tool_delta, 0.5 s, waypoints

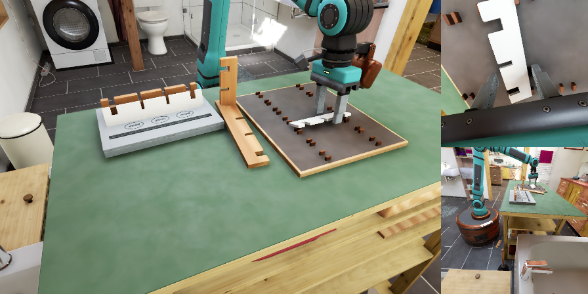R 268 358 596, 5 99 -12, -36 13 92, 56. Base. Camera 1253, 0 62 79, 100 0 0

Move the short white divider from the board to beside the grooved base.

R500501508500500500500 B500500500
